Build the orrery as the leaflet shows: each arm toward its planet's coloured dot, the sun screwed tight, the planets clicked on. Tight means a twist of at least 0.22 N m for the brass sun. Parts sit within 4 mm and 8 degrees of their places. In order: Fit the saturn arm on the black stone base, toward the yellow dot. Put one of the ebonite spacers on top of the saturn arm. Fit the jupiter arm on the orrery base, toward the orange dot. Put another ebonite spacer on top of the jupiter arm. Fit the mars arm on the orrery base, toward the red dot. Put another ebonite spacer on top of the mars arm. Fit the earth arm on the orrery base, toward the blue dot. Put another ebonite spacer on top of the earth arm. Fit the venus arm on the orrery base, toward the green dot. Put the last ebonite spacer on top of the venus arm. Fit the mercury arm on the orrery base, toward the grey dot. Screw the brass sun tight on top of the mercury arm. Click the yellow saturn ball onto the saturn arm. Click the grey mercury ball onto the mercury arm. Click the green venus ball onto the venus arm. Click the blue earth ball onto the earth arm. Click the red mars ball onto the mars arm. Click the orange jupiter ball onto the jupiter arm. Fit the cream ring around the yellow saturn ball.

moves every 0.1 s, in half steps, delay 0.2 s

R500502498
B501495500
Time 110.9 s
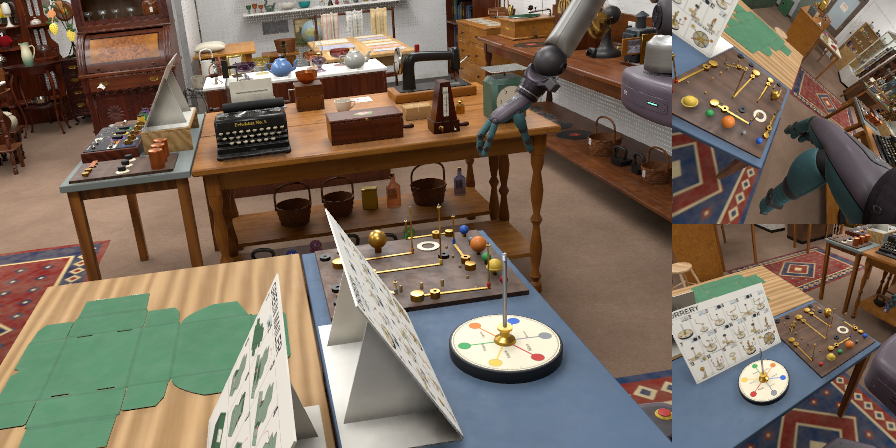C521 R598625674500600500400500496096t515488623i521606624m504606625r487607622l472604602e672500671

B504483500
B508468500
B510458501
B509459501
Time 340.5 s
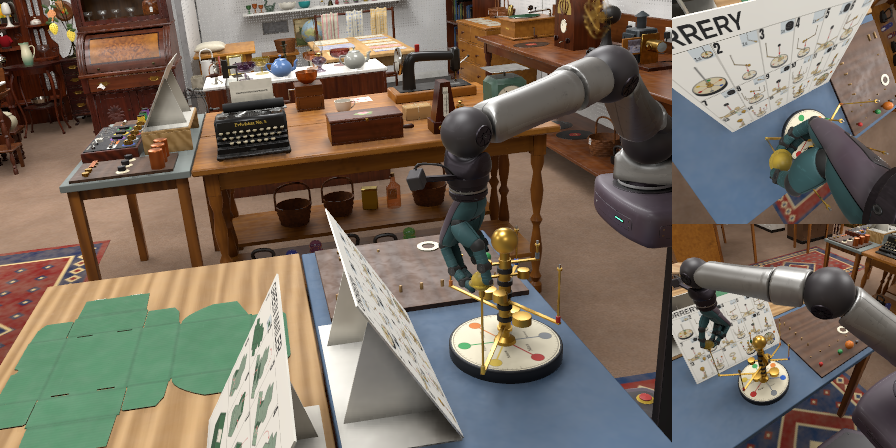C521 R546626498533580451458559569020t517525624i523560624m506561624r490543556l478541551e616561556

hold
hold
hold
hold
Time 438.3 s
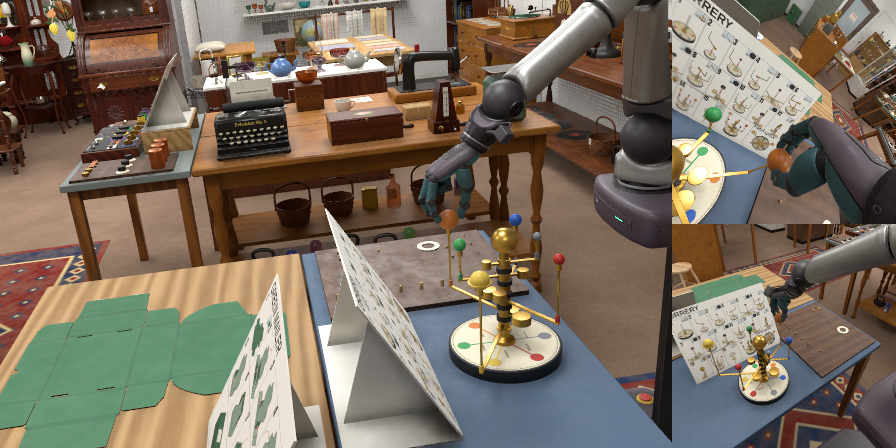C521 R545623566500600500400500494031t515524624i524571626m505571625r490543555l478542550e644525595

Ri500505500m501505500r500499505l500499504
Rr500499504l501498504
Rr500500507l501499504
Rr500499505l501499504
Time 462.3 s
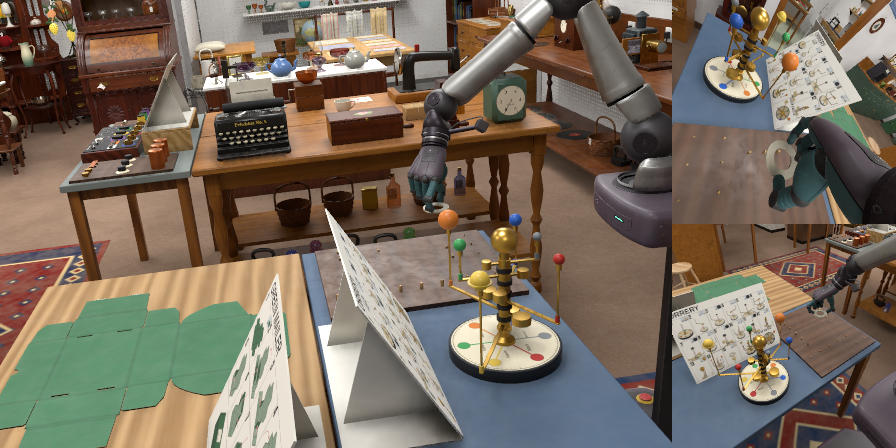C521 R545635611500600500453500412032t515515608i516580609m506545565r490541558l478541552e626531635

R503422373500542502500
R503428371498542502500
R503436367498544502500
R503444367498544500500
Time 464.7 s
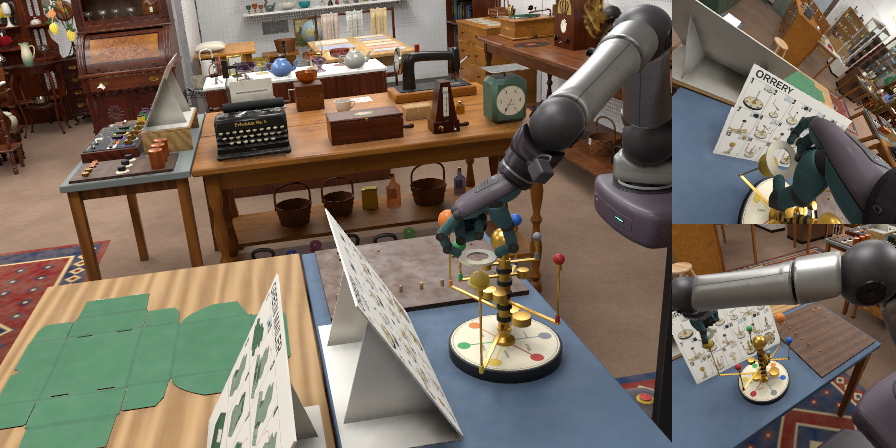C521 R547617497500600501402500522032t515515608i516580609m506545565r490541558l478541552e631546560

hold
hold
hold
hold
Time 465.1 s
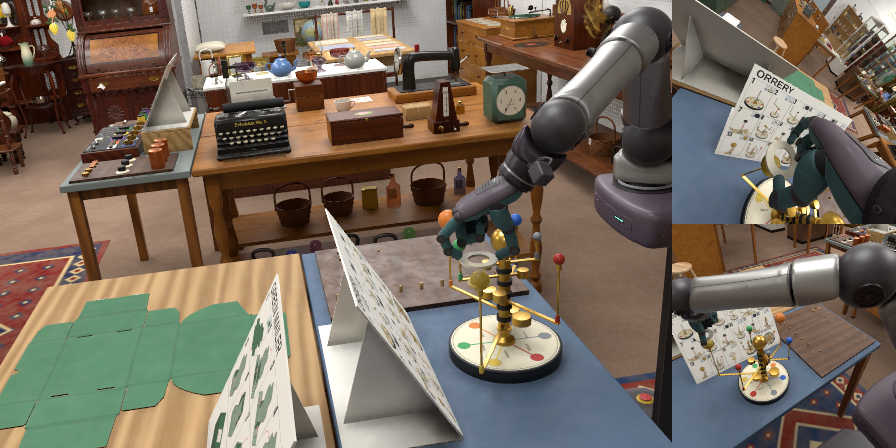C521 R547617497500600500402500522032t515515608i516580609m506545565r490541558l478541552e631546560

hold
hold
hold
R502498506
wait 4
R504516504500500498500
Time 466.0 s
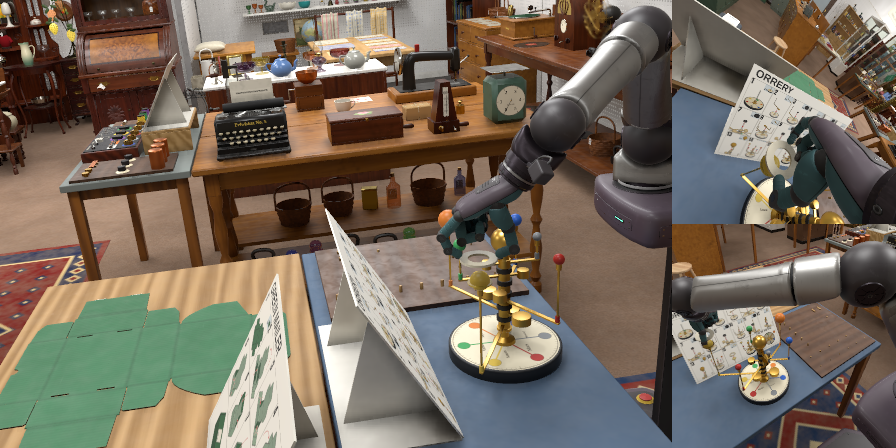C521 R547617498500600500402500522032t515515608i516580609m506545565r490541558l478541552e631546561

R504532504
R504542504
R504540504
R504532502
R504526502
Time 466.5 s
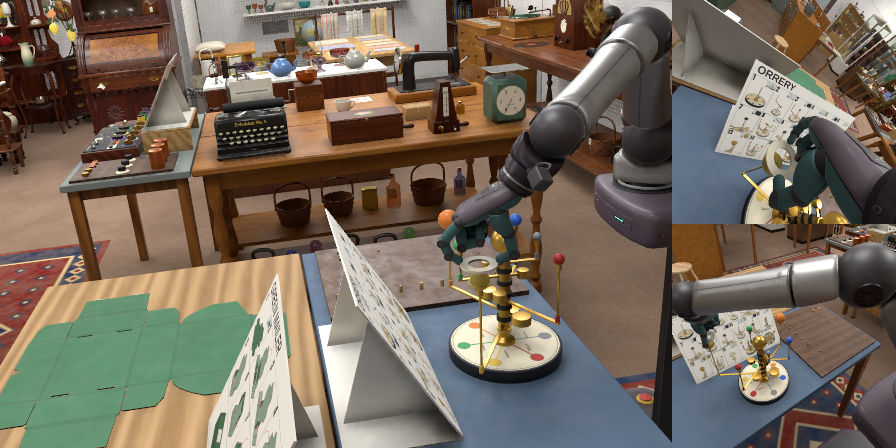C521 R547621498501600500402501522032t515515608i516580609m506545565r490541558l478541552e631547560

R502522502
R502518502
R502512504
R502506504t501504499m500500499r500501499
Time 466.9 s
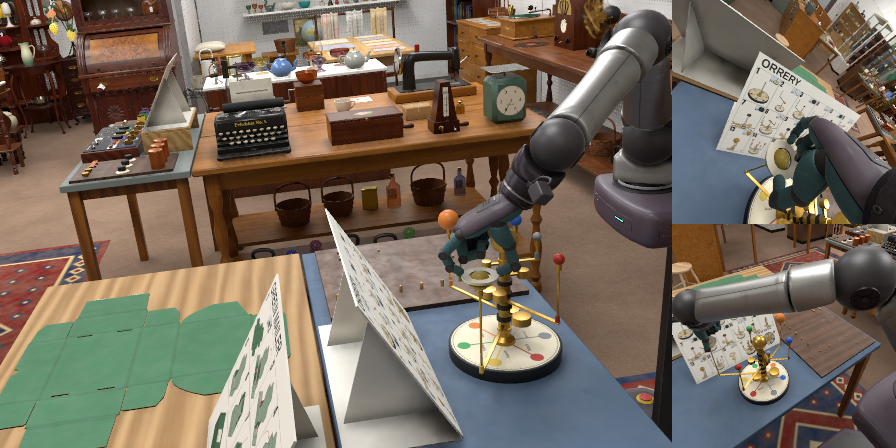C521 R547625498501600500402501522032t515515608i516580609m506545565r490541558l478541552e630548559

hold
hold
Rt500502499i500497499
Rt499500500i500499500m500500501r500499500
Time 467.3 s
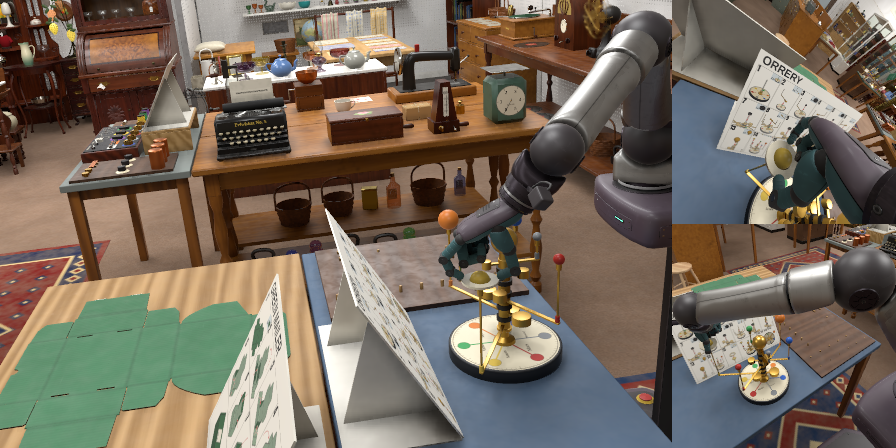C521 R547626498501600500402501522032t516515608i516580609m506545564r490542557l478541552e631548559

Rt499498503i500502503
Rt499496506i500504507
Rt500493511i500510514m500499502r500500502l500500502
Rt500489513i500512514m500499505r500500502
Rt501492509i500507508m500500506r500499506l501498505
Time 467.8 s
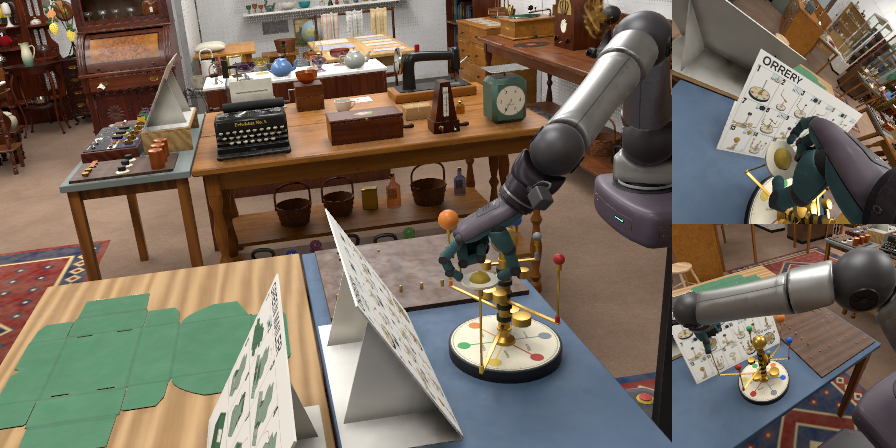C521 R547626498501600500402501522037t515512613i515583614m506545565r490541557l478541552e631548559

Rt501495505m500500506
Rt502498502m500500504r500500504l500500503
Rr500500502l500500502
Rt499499500m500500502r500500502l500500502
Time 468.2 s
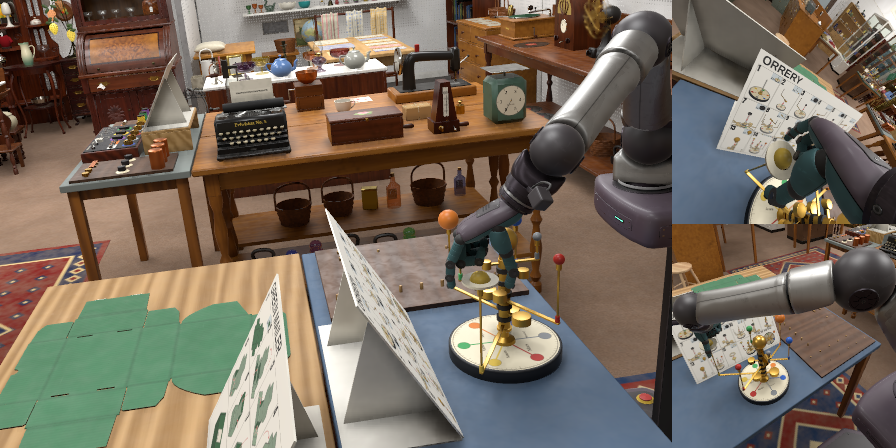C521 R547626498501600500402501522051t516502625i515592625m506544573r490540563l479539557e631548559

hold
R502490502
R502470502r500500501
R509448491
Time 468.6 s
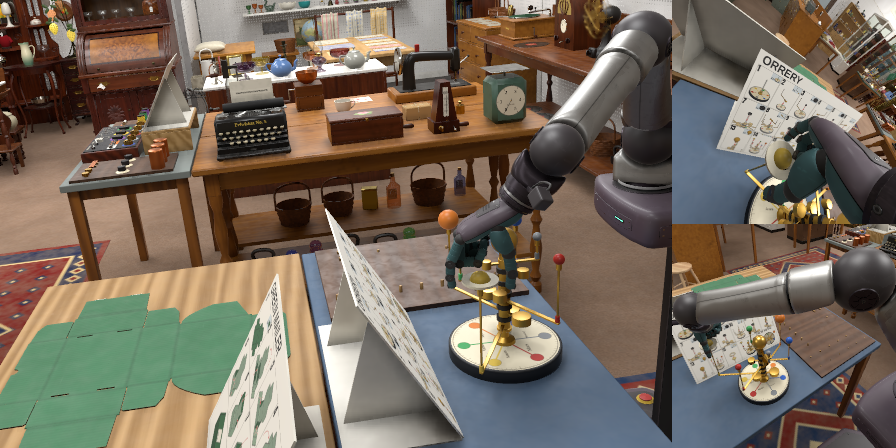C521 R547626498501600500402501522052t515501625i515592625m506544574r490540565l478539559e631548559

R524430472
R540424447
R557422426
R559438424
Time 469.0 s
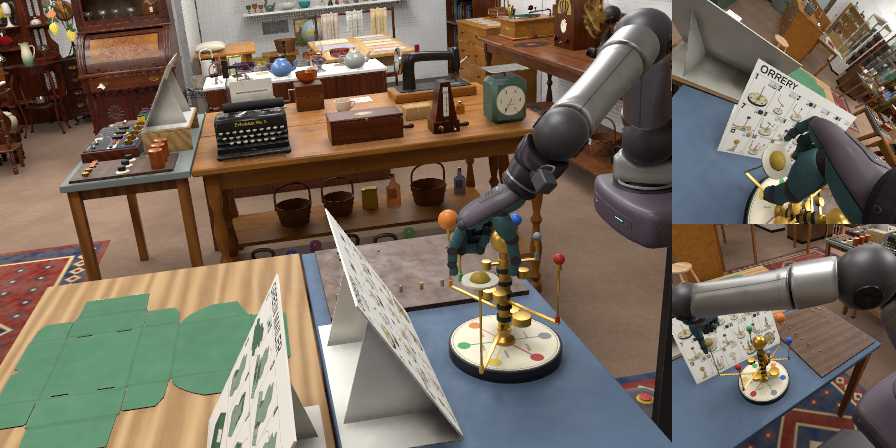C521 R549617494501600500402501522052t515501625i515592625m506544574r490540566l478539559e632547559

R550460436
R533482460
R519496481
R510500493
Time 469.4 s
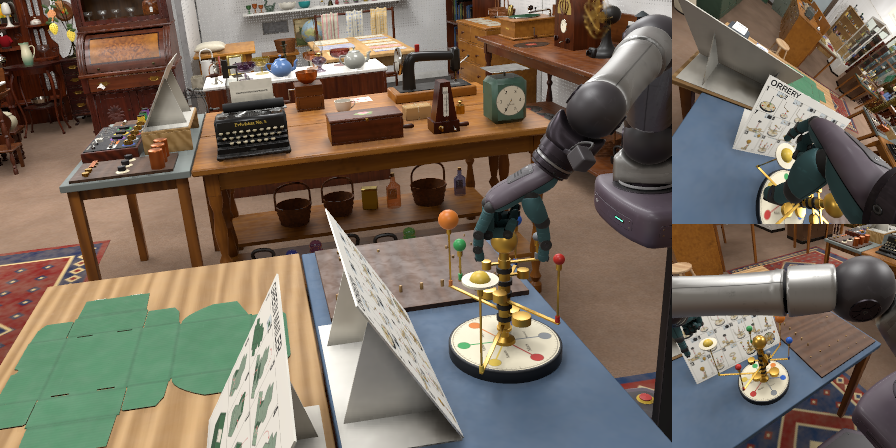C521 R557609484501600500402501522052t515501625i515592625m506544574r490540566l478539559e634550554

hold
hold
hold
hold
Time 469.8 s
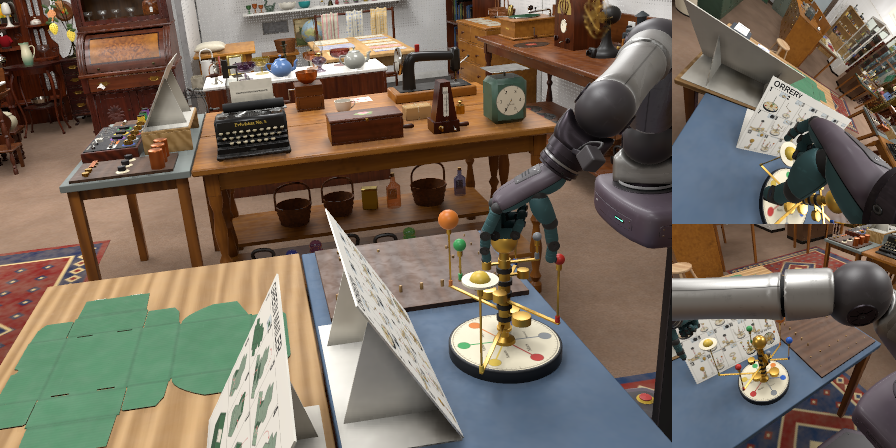C521 R558609482501600500402501522052t515501625i515592625m506544574r490540566l478539559e634551554

hold
hold
hold
hold
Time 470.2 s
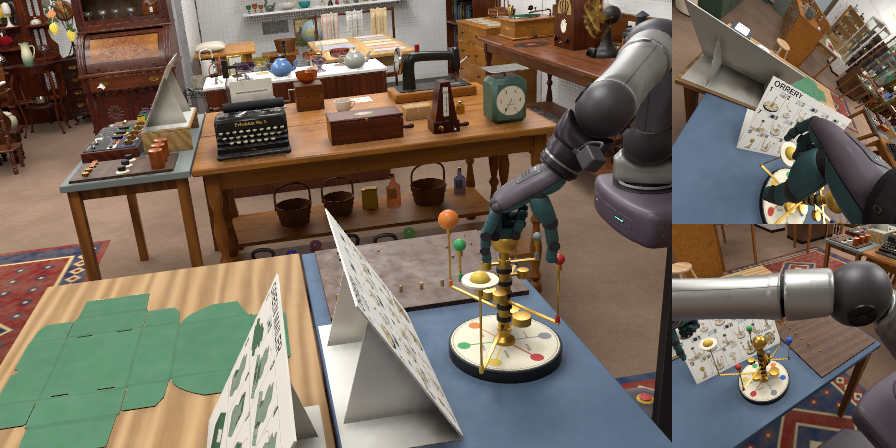C521 R558609482501600500402501522052t515501625i515592625m506544574r490540566l478539559e634551554

hold
hold
hold
hold
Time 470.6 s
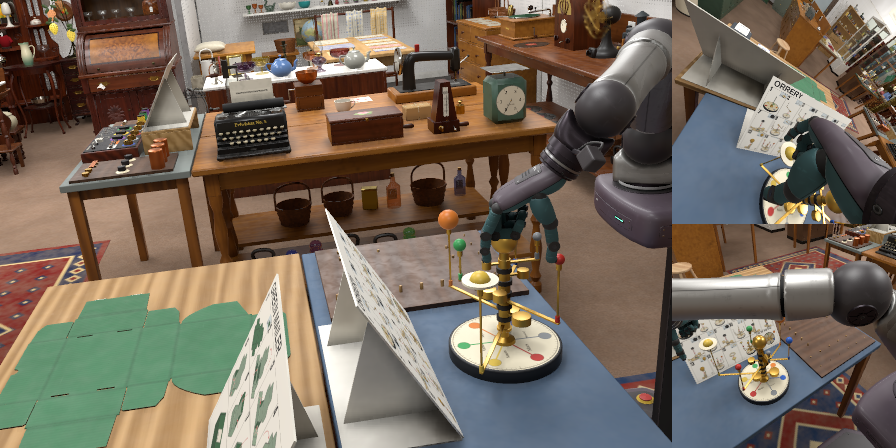C521 R558609482501600500402501522052t515501625i515592625m506544574r490540566l478539559e634551554

done
